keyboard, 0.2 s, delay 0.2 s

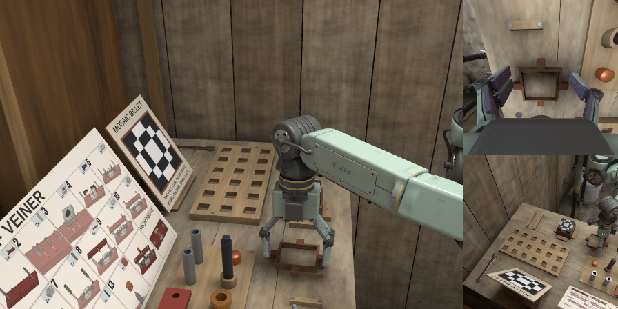R 101 632 736, 0 99 -13, -98 3 22, 102. Base. Camera 675, -2 48 88, 100 4 0

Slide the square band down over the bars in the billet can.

> a1 f4 s1
